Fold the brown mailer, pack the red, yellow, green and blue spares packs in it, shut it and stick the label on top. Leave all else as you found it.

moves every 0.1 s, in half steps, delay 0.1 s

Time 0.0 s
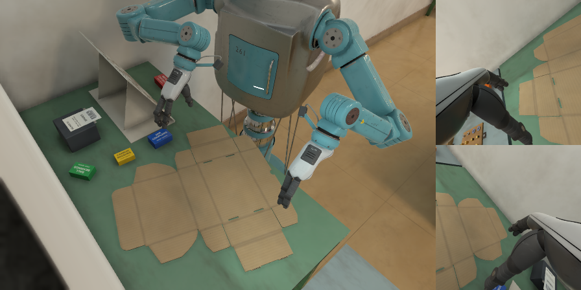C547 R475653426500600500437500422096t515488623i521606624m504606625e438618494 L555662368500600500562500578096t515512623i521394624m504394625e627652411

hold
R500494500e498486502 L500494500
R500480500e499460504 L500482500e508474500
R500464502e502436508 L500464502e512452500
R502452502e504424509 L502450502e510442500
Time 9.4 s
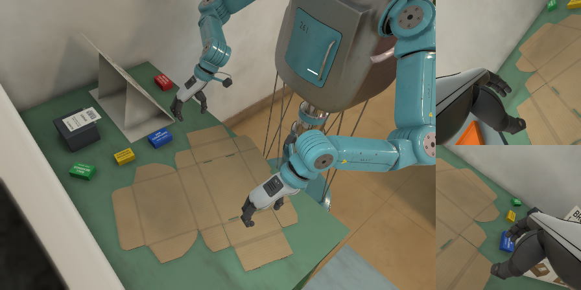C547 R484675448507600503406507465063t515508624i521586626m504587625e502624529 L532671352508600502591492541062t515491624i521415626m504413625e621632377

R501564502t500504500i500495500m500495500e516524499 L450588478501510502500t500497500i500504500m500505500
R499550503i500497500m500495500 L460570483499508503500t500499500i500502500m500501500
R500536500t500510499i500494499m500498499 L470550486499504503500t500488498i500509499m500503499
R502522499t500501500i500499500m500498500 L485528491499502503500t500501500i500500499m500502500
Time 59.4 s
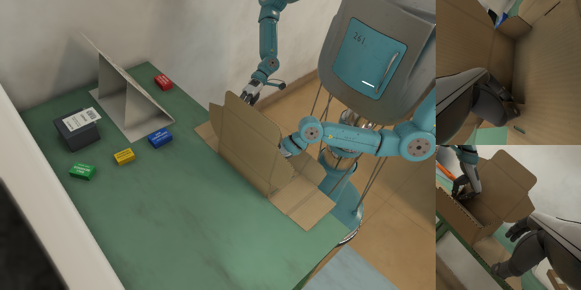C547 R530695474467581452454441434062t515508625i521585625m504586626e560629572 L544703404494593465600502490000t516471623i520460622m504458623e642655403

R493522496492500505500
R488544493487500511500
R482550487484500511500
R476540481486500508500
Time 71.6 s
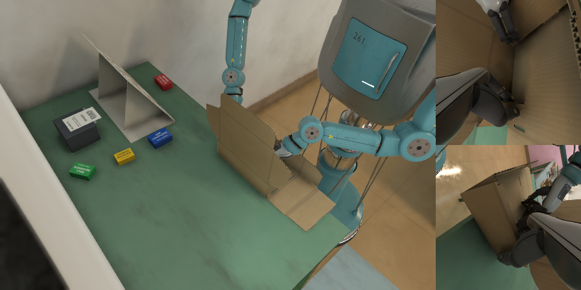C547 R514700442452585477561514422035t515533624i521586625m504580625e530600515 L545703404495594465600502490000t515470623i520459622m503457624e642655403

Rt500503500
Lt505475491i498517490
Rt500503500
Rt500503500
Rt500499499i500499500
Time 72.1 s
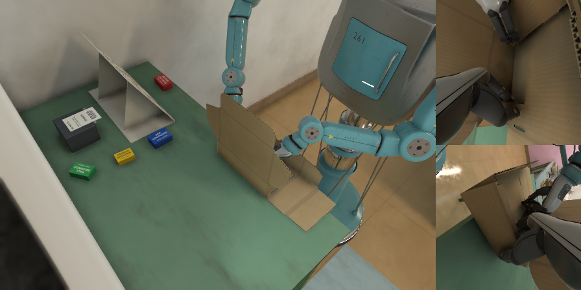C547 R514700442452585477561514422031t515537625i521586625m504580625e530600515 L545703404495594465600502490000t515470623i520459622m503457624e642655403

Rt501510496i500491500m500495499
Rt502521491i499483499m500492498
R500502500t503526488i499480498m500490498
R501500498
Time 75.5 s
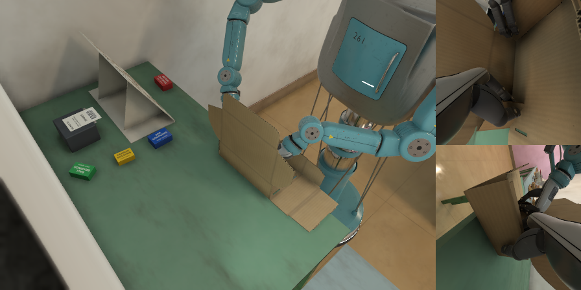C547 R513700443458582462562496422007t515548623i521569624m504569624e531610527 L545703404495594465600502491000t516471623i520459622m504458623e642655403

R497508505479502504500i500501500
R500512504488502516500t501505498m500496498
R503514502496502523500t501504499
R503516502501502522500i500499500
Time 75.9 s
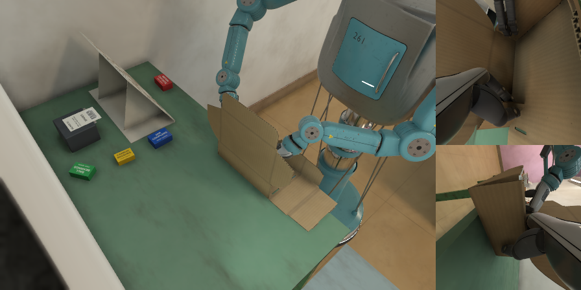C547 R513701443456575450562485423008t514548623i521571624m504571625e536620534 L545703404495594465600502490000t516471624i520459622m504458623e642655403

R503518502504500516500t502503499
R503522502506500513500m500496499
R503526502508500514500t501505498m500498500
R503532502509500517500
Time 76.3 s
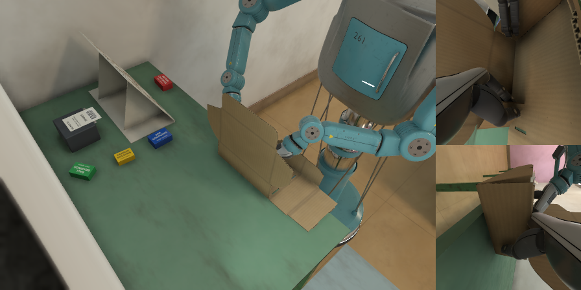C547 R513701443448570451563493422008t515548623i521571624m504571624e537622536 L545703404495594465600502490000t515471624i520459622m504458624e642655403

R505536503508500518500
R505540503507502520500m500497500
hold
R500538504
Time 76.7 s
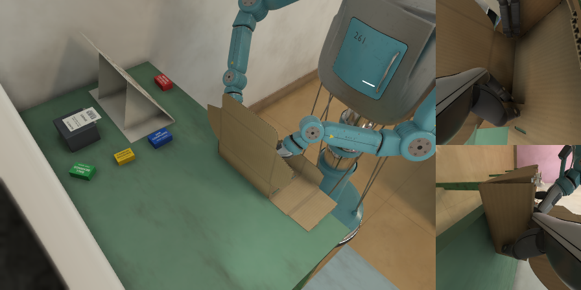C547 R513702443445570455563500422008t514547623i521571625m504570625e537621535 L545703404495594465600502490000t515471624i520459622m504458624e642655403

R497502498498498499500 L496502500
hold
hold
hold
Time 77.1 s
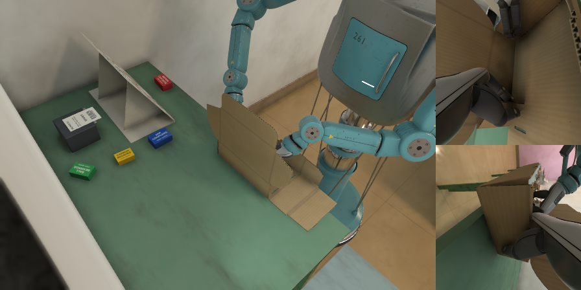C547 R513702443445573458562501421008t514547623i521570624m504570625e535619534 L545703404495594465600502490000t515471624i520459622m504458623e642655403

hold
Rt501507498
Rt500505499 L500502500500504500500t503483495i498513492m501503498
R503504499497498505500t500501500m500499500 L507502500498514499500t501496499i499503498m500501499
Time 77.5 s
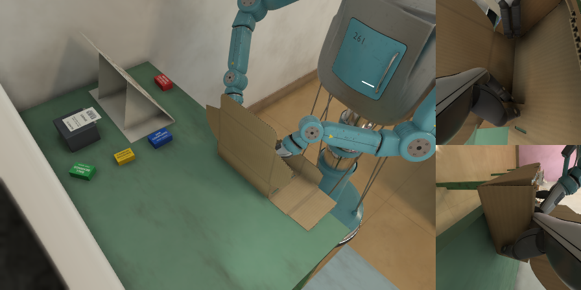C547 R513702443444571457562501422008t515547624i521570624m504570625e536620535 L545703404495594465600502490000t515471624i520459622m504458624e642655403

R503506499498498508500t500499500i500501500m500501500 L512500500494524499500t500501500i500499500m500499500
R502506501498498508500t500499499i500502500m500502500 L513500498494530499500t500501500i500499501m500498500
R502506501498498508500t500499499i500503500m500503500 L513500498494530499500t500501500i501499501m500498500
R501508503498498511500t500498499i500503500m500504500 L513498498494530499500t500502500i501498501m499497500
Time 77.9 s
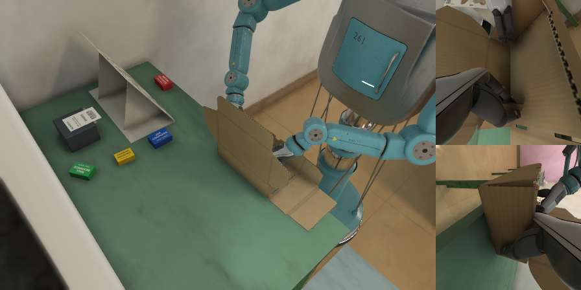C547 R513701443443569456562502422011t515544624i521571624m504570625e537622536 L547702404491593463597500476001t515473624i520458622m503456624e644654398

R501500503t500491500i500506500m500505500 L513490498496530500500t500505500i501488503m499490501
R504480505498500503500t500483500i500504501m500503500 L512472495497530501500t500510500i500479502m499483501
R507456504493500496500t500483500i500502501m500499500 L517450494498528503500t500512500i500475502m500477502
R513436510489498479500t500489500i500498500m500497500 L527426493500528504500t500514500i500476500m500479501
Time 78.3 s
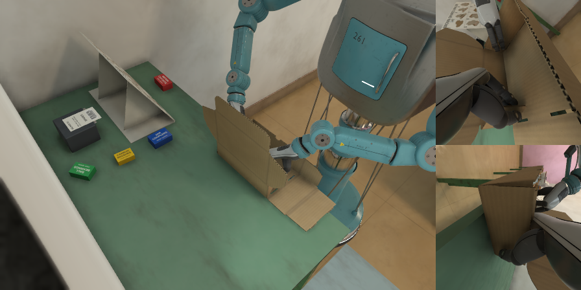C547 R513700443441567455563504422025t515535624i521577625m504575625e537622538 L549700403483591463589499455017t515479624i521448626m502446624e647652390

R519432516488500465500t500496500m500496500 L537422496505518503500t500516501i500479500m501481501
R522442513492504458500i500499500m500499500 L539446497513488501500t500514500i500480499m501481500
R524456503500510456500t500499500i500501500m500496500 L538474502520460498500t500508500i500487499
R523474488512516456500t501508499i500495500m500498500 L539488505523448497500t500501500m501492500
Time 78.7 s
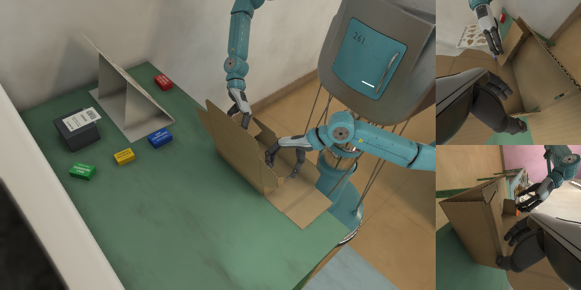C547 R518687445455575451561485422034t515525624i521575625m504572625e534611543 L556686403477592468585503448063t515497625i521419626m503420626e654648381

R523488477520520454500t501511498i500493499m500497499 L537490503522446499500t500498500m501497500
R523494472522522455500t501511498i500493499m500498499 L537492501520446498500t500496500
R522496474524522456500t502508498i500494499m500496499 L537492503520446498500t500496500
R522496474524522456500t500491502i500501501m500500501 L537490504520446498500
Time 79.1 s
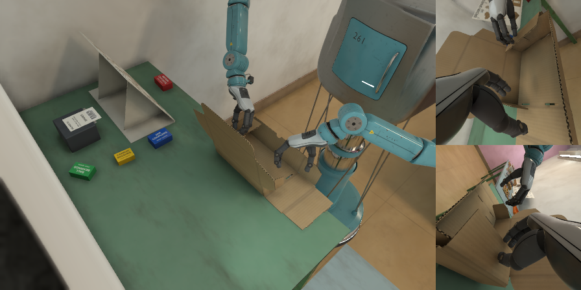C547 R524684442477591464542477413020t515534622i521569624m504569624e529599533 L564683403489597477599507484070t515497624i521412625m504412626e660654389

R522502471525524461500t500487503i500501501 L538490502520448498500
R529520463528532472500t500486503i500501501 L538490502520448498500
R533544459530536485500t501490501 L538494502520448498500
R534566462526532495500t502492501 L538504502517448499500
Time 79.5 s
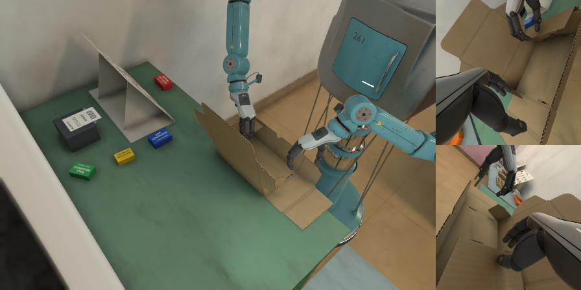C547 R529685436498599484519485403027t513526624i521569625m504568625e529589515 L573681404497599489597505524068t515495624i521412625m504412626e665658399

R526582471521524501500t503493501 L535520500514450499500
R518608490512514500500t506498501 L526548495510454499500
R491502495497500498500t511501502 L481492496494518499500
Rt512503502 L471468502491538499500
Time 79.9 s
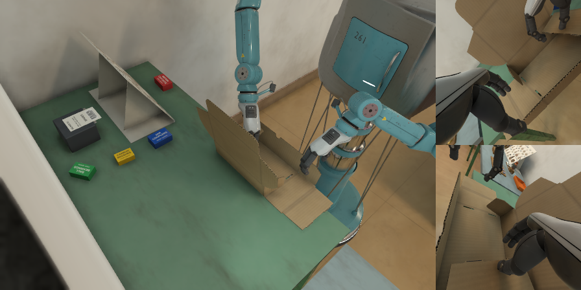C547 R533688431497600497504498400036t508518624i521569625m504569625e531589505 L581685405499600500582500558068t515495624i521412625m504412626e669661410

Rt509503501
Rt505504500
Rt503505500
R500504500 L496500500497508501500t500495500i500507500m500506500
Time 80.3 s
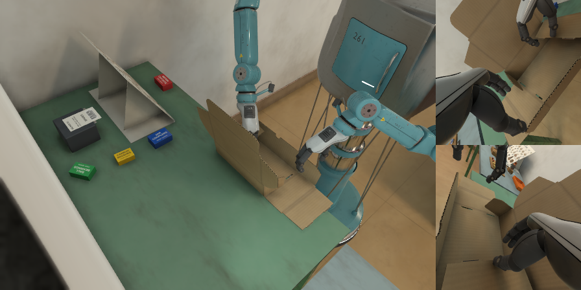C547 R532688430498600497504497400031t518522625i521569625m504569625e531588505 L577682405499600497590502543068t515495624i521412625m504412626e667660405

Rt500503500 L492498498495520501500t500489500i500512500m500511500
Rt499503499 L486496496492532502500t500489500i500511500m500512500
Rt498503499 L482496494490544506500t500496500i500505500m500505500
Rt497502499 L480496495487550506500t500497500i500502500m500503500
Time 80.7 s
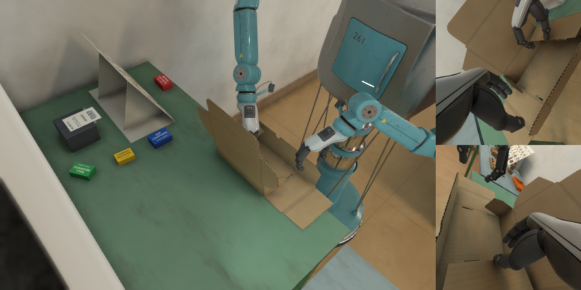C547 R532688430498600496504496400029t519525625i521569625m504569625e531589505 L576681404498600493595504531049t515486625i521423625m504422626e667659401

L480496495488552505500t500497500i500501500
Rt497500500 L478496494488554505500t500499500
L481496493487554506500t500494499i500505499m500503499
Rt497499500 L481496493487554506500t500498500i500501500m500501500
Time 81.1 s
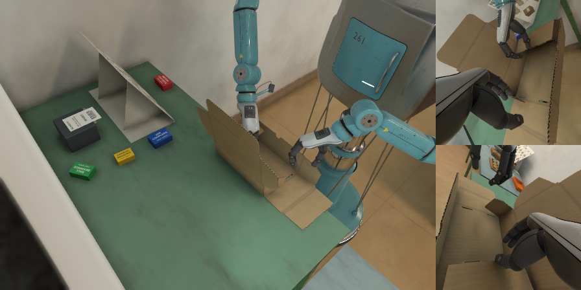C547 R532688430498600496504496400027t517527624i521569625m504569625e531589506 L571680403490598486599509493044t515483625i521424625m504425626e667654389

L481496493488552505500t500499500
L479496492488552505500i500498501m500499500
Rt498498500 L479496492488554505500
L479496492489554507500
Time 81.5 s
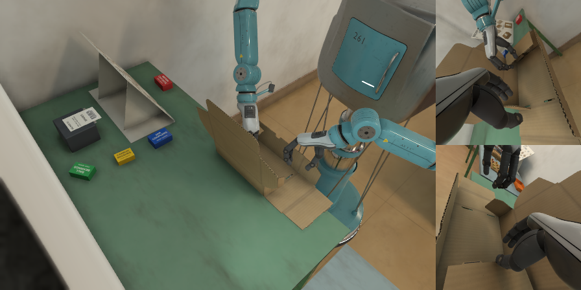C547 R532688430498600496504496400027t515526624i521569625m504569625e531589506 L567679402480596482589510455040t515481624i521426625m504426625e665647378

L482498492490552506500
L484504491488548505500
L489508491488546505500
Rt499498500 L492508493491540504500
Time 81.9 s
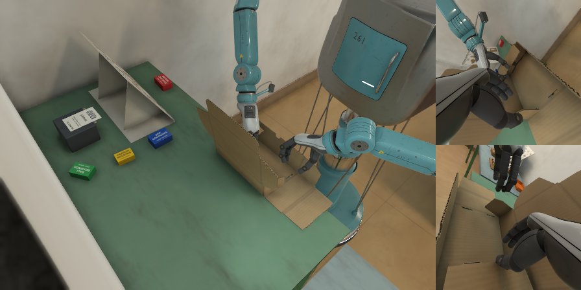C547 R532688430498600496504496400028t515526624i521569625m504569625e531589506 L562679400469594483565508425041t515481624i521425626m504425625e660639370

Rt499498501 L494506494494534503500
L495506497495522501500
Rt499498501 L497504498497510501500
hold
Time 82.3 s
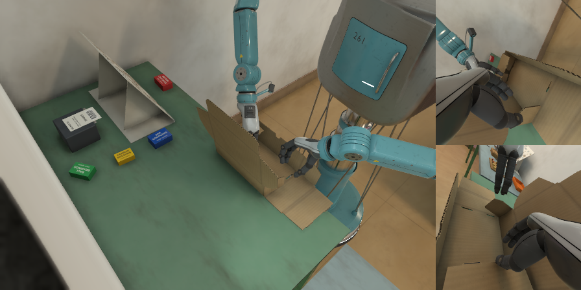C547 R532688430498600496504496400028t515526624i521569625m504569625e531589506 L561680399463592486545505411041t515481624i521425626m504425625e656636368

Rt499497500
hold
L498504499
L489522498498498499500
L481542496498494499500
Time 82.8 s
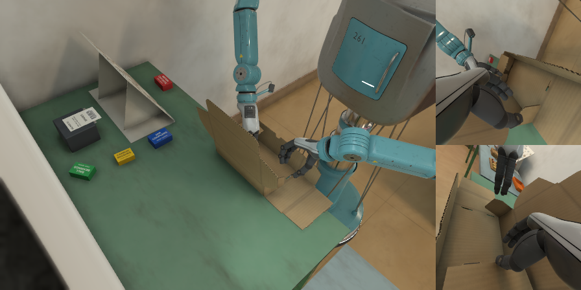C547 R532688430498600496504496400028t515525624i521569625m504569625e531589506 L561680399463592486544504410041t515481624i521425626m504425625e656636368

L475556495
L475558495499494502500
L479554492
L483544493
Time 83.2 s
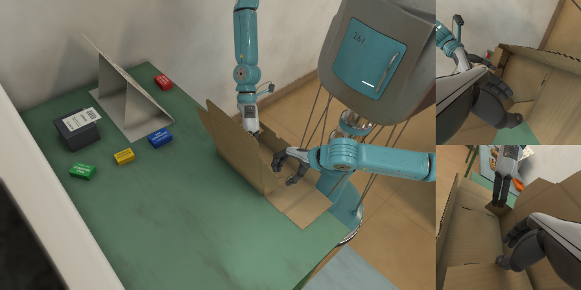C547 R532688430498600496504496400029t515525624i521569625m504569625e531589506 L556691398464592484547504412041t515481624i521425626m504425625e652640372

Rt500497500 L489524496
L497508498
hold
Rt500498501 L500500500
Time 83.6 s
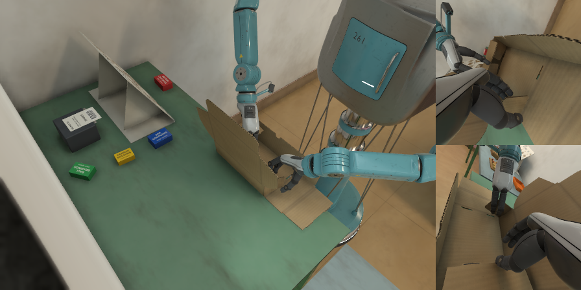C547 R532688430498600496504496400029t515525624i521569625m504569625e531589506 L554697397463592484548504412041t515481624i521425626m504425625e650641375

hold
Lt500495500i500506500m500505500
hold
Lt500495500i500506500m500505500
Lt500496500i500506500m500505500
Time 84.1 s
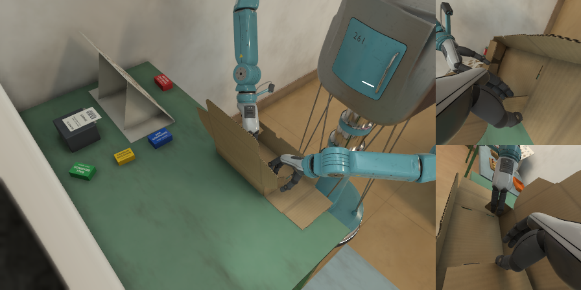C547 R532688430498600496504496400029t515525625i521569625m504569625e531589506 L554697397463592484548504412034t515478624i521429626m504429625e650641375

Lt500496500i500506500m500505500
Lt500496500i500506500m500505500
Lt500496500i500506500m500505500
Lt500495500i500506500m500505500
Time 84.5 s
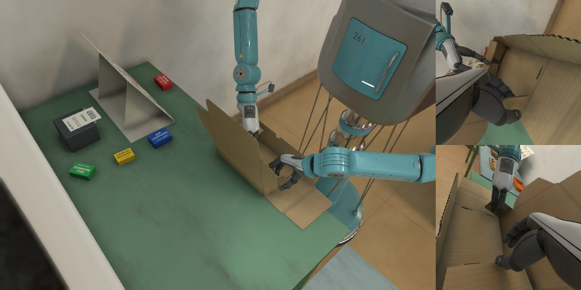C547 R532688430498600496504496400029t515525625i521569625m504569625e531589506 L554697397463592484548504412023t515473624i521437626m504435625e650641375

Lt500495500i500507500m500505500
Rt501498500 Lt500495500i500507500m500505500
Lt500495500i500507499m500505500
Lt500495500i500505499m500505500
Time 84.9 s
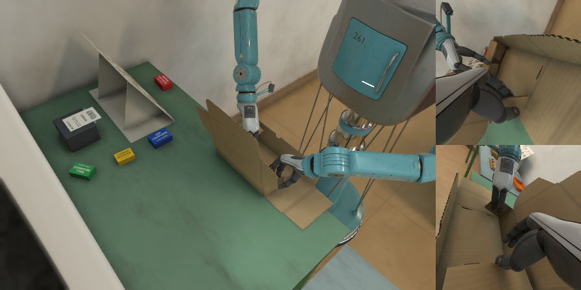C547 R532688430498600496504496400029t515525624i521569625m504569625e531589506 L554697397463592484548504412010t515468625i521444626m504441625e650641375

Lt500495500m500505500
Lm500505500
Lt500494498i500504499m500501499
Lt501484493i499511495m500503497
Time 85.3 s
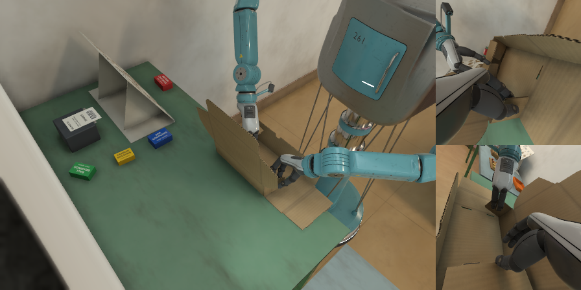C547 R532688430498600496504496400029t515525624i521569625m504569625e531589506 L554697397463592484548504412001t515463625i521448626m504447626e650641375

Lt503474488i498518491m500507495
Lt503473487i498520490m500508496
Rt500498501
hold
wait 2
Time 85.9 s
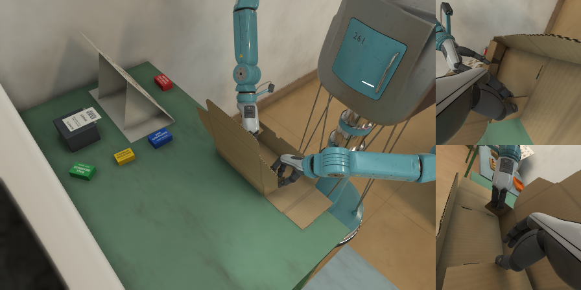C547 R532688430498600496504496400029t515525624i521569625m504569625e531589506 L554697397463592484548504412000t515461624i521449625m504448624e650641375

hold
Rt500498500
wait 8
R496502507500508500500 L498502503498494499500
R493502512501516498500 L499504506496488500500
R492504518502520497500 L498506511496486500500
R492504518504520498500 L499508513496484500500
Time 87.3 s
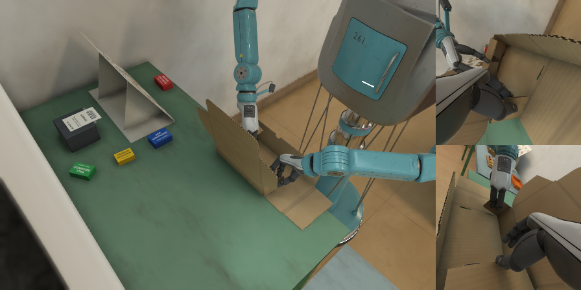C547 R531688431499600496498496400028t515526624i521569625m504569625e530591509 L553697397464591481552503414000t515461624i521449625m504448624e650642375

R494504518504522498500 L499508513496482500500i498521490
R497504517504526498500 L497508512496482500500
R499506518503528499500t500495501 L497508512497482501500
R501504517503528499500 L497508512497482501500
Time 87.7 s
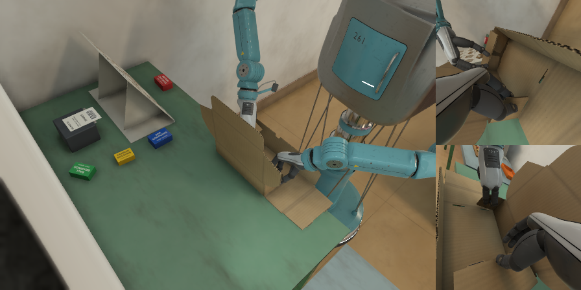C547 R530688434500600499482499402027t515527624i521569625m504569625e529595516 L553698399467591474562500421000t515461624i521450625m504448624e651645378

R503504515501530498500 L496508511497482501500m501505497
R501504514501530498500t500494501 L495508509498482499500
R501504517503530499500 L495508509500482500500
R503504515503530499500 L495508509500482500500
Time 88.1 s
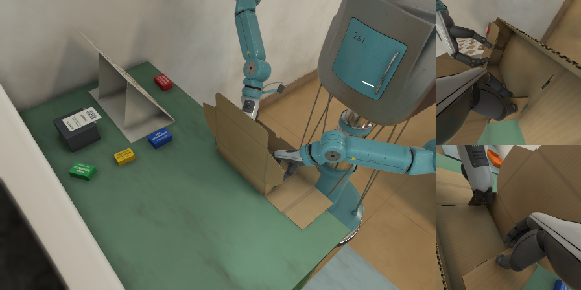C547 R531688437501600500462500408028t515526624i521569625m504569625e529602521 L552699401470590468572500430000t515461624i521450625m504449624e652648383

R503506515503530499500e503514506 L497508510500482500500
R503504515502530497500 L495510509500482500500
R503504515502526497500 L498514508500486500500
R502506513503522499500t500499500 L499518506500488500500
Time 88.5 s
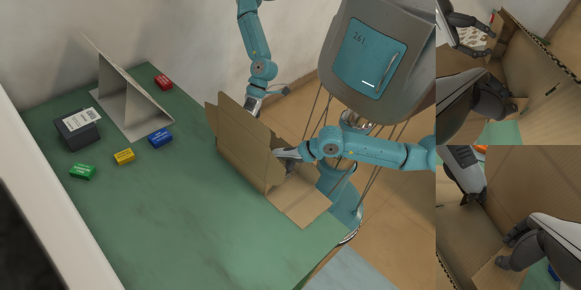C547 R532688440503600501443503418031t515522625i521569625m504569625e530604523 L551699402473590465580501440000t515461624i521450625m504449623e652652389

R501506510503514499500t500503499 L500516504i497521489m500504499
L502514501
Rm500498500
Rt500501500
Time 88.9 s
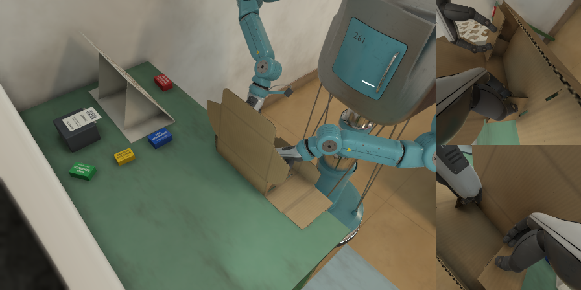C547 R532688441503600502435503424030t515524624i521569625m504570625e530606523 L550700403474589463583502445000t515461624i521450625m504449624e652653391

hold
R503506506504502498500t500494500i500507500m500505500
R508506514509504493500t500488500i500512500m500512500
R513506517512504491500t500485500i500515500m499518500
R515506518512502488500m499516500
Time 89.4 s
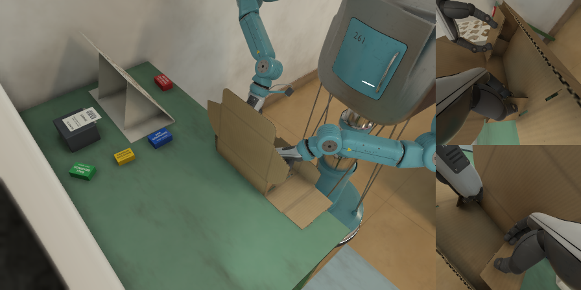C547 R533688443505600505434507425046t515517624i521577625m505578625e530605523 L550700403474589463583502445000t515461624i521450625m504449624e652653391

R515506518511502490500m499513500
R515508518510500492500m500508501
R517508519509500493500
R518510520m500499502
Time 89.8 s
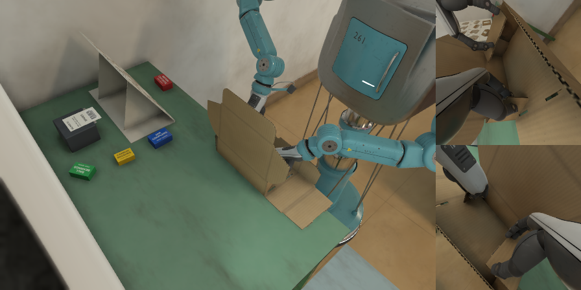C547 R537687446510599510434514426066t515509624i521585625m504595624e530604523 L550700403474589463583502445000t515461624i521450625m504449624e652653391

R520512521m500494502
R520512521m500490502e500502507 Lt504473488i497521488
R521514524m500487501e500500507
R519514523m500486501
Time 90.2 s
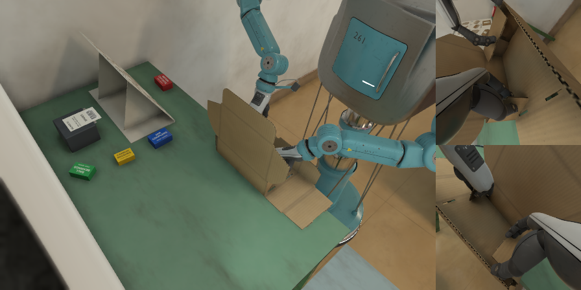C547 R541687449510599510434515426067t515508624i521585625m504596625e530604525 L551700403474589463583502445000t515461624i521450625m504449624e652653391

R517516522501502498500m499487500
R510518518494502506500m499488500
R505520515488502509500m499490500
R502520513486502512500m499492501
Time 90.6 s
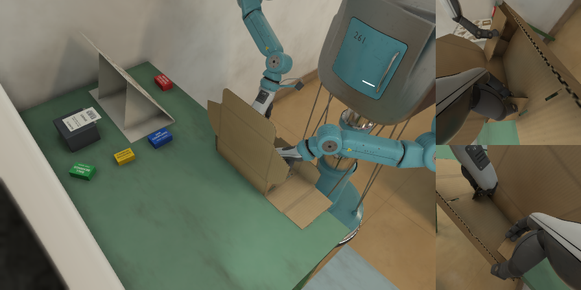C547 R543688451506600506434508425062t515508624i521585625m504585625e530606527 L551700403474589463583502445000t515461624i521450625m504449624e652653392

R503520511485502514500
R503520511485502514500m499495501
R501522510483502513500
R499522509483502513500m499496500 Li497522488m500503499
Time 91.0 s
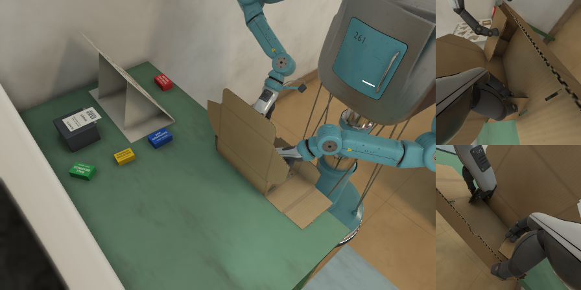C547 R543690451494600492434491426061t515508624i521585625m504583625e533612533 L551700403474589463583502445000t515461624i521450625m504449624e652653392

R490520501490500506500e507516509
R473520491500500496500m499498500e496494491
R468520488512496488500m499500501
R475516492517494487500m499504502
